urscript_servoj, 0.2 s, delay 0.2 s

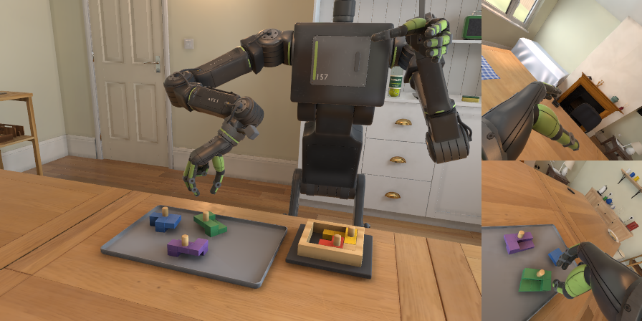R joints 54 51 -75 113 29 -105 116, 451 -304 865, 2 -4 -100, 49 -87 5, 27, tips 14 25 124, 24 68 125, 7 68 125, -10 40 66, -21 39 60. L joints 41 13 -17 137 6 -91 104, 506 106 1238, 68 -71 -18, -73 -69 -2, 96, tips 15 12 123, 21 -106 124, 4 -106 125, -13 -107 122, -28 -104 102. Torso joints 448. Camera 1300 -6 1226, -93 -22 -30, -24 97 2
servoj([0.9457, 0.8932, -1.3088, 1.9674, 0.5148, -1.8366, 2.0287]) # right
rq_move(182) # right
set_thumb([0.014, 0.025, 0.124]) # right
set_index([0.024, 0.068, 0.125]) # right
set_middle([0.007, 0.068, 0.125]) # right
set_ring([-0.010, 0.040, 0.066]) # right
set_little([-0.021, 0.039, 0.060]) # right
servoj([0.7227, 0.2234, -0.3033, 2.3882, 0.1098, -1.5854, 1.8074]) # left
rq_move(0) # left
set_thumb([0.015, 0.012, 0.123]) # left
set_index([0.021, -0.106, 0.124]) # left
set_middle([0.004, -0.106, 0.125]) # left
set_ring([-0.013, -0.107, 0.122]) # left
set_little([-0.028, -0.104, 0.102]) # left
set_torso([0.448])

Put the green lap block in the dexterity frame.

servoj([0.9303, 0.8349, -1.3206, 1.8703, 0.4831, -1.7940, 2.0232]) # right
set_thumb([0.015, 0.025, 0.124]) # right
